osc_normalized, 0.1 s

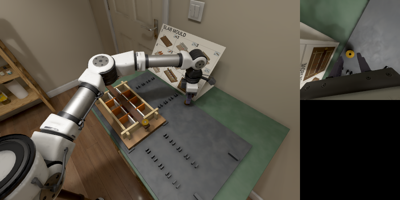R 860 28 56, -1 0 -100, -74 -67 1, 42. Base. Camera 412 -240 596, 40 53 -74, 77 -64 -4

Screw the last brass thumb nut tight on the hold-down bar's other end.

[0.000, 0.000, -0.051, 0.000, 0.000, 0.000, 0.24, 0.000, 0.000, 0.000]
